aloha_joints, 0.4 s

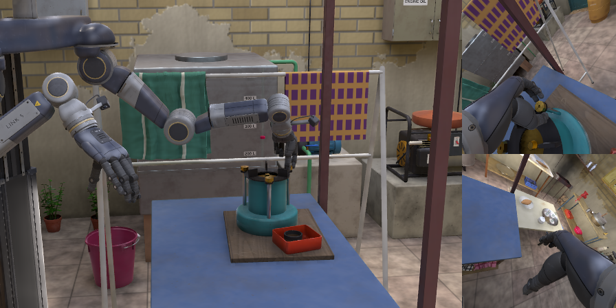R joints 54 56 -66 120 39 -98 40, 463 -204 331, 0 0 -100, 100 0 0, 96, tips 15 -12 123, 21 106 124, 4 106 125, -13 107 122, -28 104 102. L joints 31 56 -11 43 -27 -90 78, 545 563 200, 0 0 -100, 23 -97 0, 31, tips 15 -24 124, 24 -70 125, 6 -69 125, -10 -40 66, -21 -39 60. Torso joints 715. Base. Camera 1268 -1162 735, -46 85 -26, 88 48 -1
[0.540, 0.971, -0.193, 0.744, -0.470, -1.567, 1.354, 0.32, 0.015, -0.024, 0.124, 0.024, -0.070, 0.125, 0.006, -0.069, 0.125, -0.010, -0.040, 0.066, -0.021, -0.039, 0.060, 0.946, 0.985, -1.152, 2.091, 0.688, -1.715, 0.706, 1.00, 0.015, -0.012, 0.123, 0.021, 0.106, 0.124, 0.004, 0.106, 0.125, -0.013, 0.107, 0.122, -0.028, 0.104, 0.102, 0.715, 0.000, 0.000, 0.000]

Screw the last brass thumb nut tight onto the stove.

[0.500, 1.080, -0.159, 0.544, -0.504, -1.623, 1.572, 0.20, 0.015, -0.030, 0.124, 0.024, -0.064, 0.125, 0.006, -0.062, 0.125, -0.010, -0.041, 0.066, -0.021, -0.039, 0.060, 0.947, 0.985, -1.152, 2.093, 0.689, -1.716, 0.706, 1.00, 0.015, -0.012, 0.123, 0.021, 0.106, 0.124, 0.004, 0.106, 0.125, -0.013, 0.107, 0.122, -0.028, 0.104, 0.102, 0.715, 0.000, 0.000, 0.000]
